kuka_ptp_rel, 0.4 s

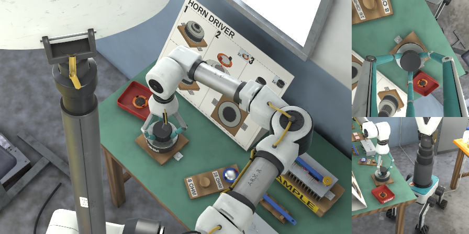R joints 103 31 -101 96 -86 81 168, 530 -48 72, 0 0 -100, 24 97 0, 52, tips 0 -31 199, 28 16 199, -28 17 199. Torso joints 245. Camera -304 -195 1630, 50 6 -87, 19 -98 3

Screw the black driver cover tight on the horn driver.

PTP_REL {A1 -0.30, A2 0.07, A3 0.36, A4 -0.19, A5 -0.20, A6 0.17, A7 -11.48}
GRIP(56.8)
SET_thumb({thumb_x 0.0, thumb_y -15.3, thumb_z 1.6})
SET_index({index_x 18.8, index_y 10.1, index_z 4.4})
SET_middle({middle_x -19.8, middle_y 10.4, middle_z 3.8})
